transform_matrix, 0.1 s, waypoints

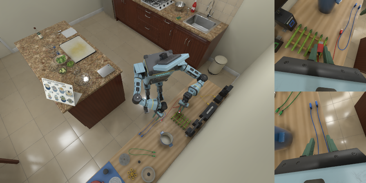R 536 -200 119, 26 -52 -82, -89 -45 0, 40. L 533 114 145, 44 -46 -77, -73 -69 -1, 20. Base. Camera 1028 -520 1643, -51 12 -85, 26 97 -2
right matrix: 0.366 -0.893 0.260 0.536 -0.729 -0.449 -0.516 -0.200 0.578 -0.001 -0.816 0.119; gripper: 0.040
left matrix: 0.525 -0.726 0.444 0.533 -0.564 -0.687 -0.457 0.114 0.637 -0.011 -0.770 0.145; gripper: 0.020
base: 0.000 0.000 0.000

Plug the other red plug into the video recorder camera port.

right matrix: 0.393 -0.876 0.281 0.546 -0.715 -0.483 -0.505 -0.135 0.578 -0.003 -0.816 0.097
left matrix: 0.550 -0.698 0.459 0.517 -0.543 -0.716 -0.439 0.165 0.635 -0.008 -0.773 0.168; gripper: 0.000
